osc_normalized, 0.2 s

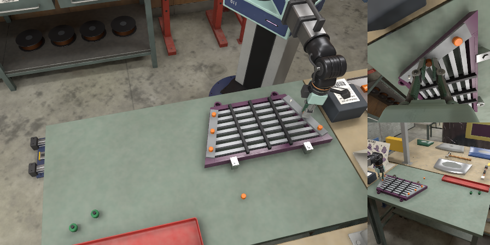R 371 469 53, 0 0 -100, 80 59 0, 14. Base. Camera 1166 628 965, -40 -40 -82, -70 71 -1

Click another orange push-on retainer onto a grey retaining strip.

[0.000, 0.000, 0.000, 0.000, 0.000, 0.000, 0.40, 0.000, 0.000, 0.000]
